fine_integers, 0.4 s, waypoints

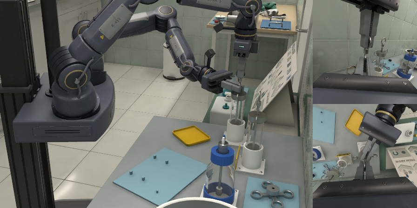R 606 -160 1049, 0 1 -100, 37 93 1, 4. L 605 -157 995, 61 -79 0, -79 -61 0, 7. Base. Camera 275 -1352 1486, 4 91 -41, 100 -4 1
60641,-15953,104860,5981,30824,102,450,60467,-15711,99541,16750,-8225,16704,725,0,0,0

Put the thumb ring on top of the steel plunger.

60680,-15975,104073,5985,30815,104,43,60466,-15700,99553,16739,-8221,16727,0,-7,3,3
